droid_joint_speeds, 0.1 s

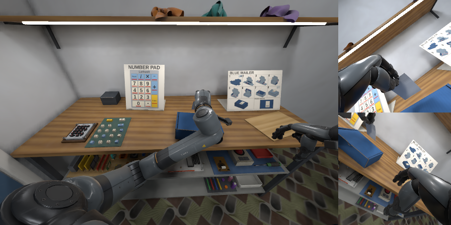R joints 74 102 -70 131 81 -45 35, 548 -250 1018, 7 3 -100, 93 37 8, 75, tips 16 1 124, 28 92 125, 6 92 125, -13 40 66. L joints 35 13 -34 104 -41 -77 57, 658 89 1066, 71 22 -66, -64 -20 -75, 0, tips 17 -42 122, 24 -53 124, 6 -54 123, -14 -42 57. Torso joints 588. Base. Head 24 36. Camera 130 36 1359, 74 33 -58, 41 -91 0

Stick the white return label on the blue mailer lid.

[0.00, 0.01, 0.00, 0.01, 0.00, -0.01, 0.01, 0.22, 0.000, 0.000, 0.000, 0.000, 0.000, 0.000, 0.000, 0.000, 0.000, 0.000, 0.000, 0.000, -0.17, 0.01, -0.09, 0.11, -0.12, -0.01, 0.06, 1.00, 0.000, 0.000, 0.000, 0.000, 0.000, 0.000, 0.000, 0.000, 0.000, 0.000, 0.000, 0.000, 0.000, 0.000, 0.000, 0.00, 0.00, 0.00]
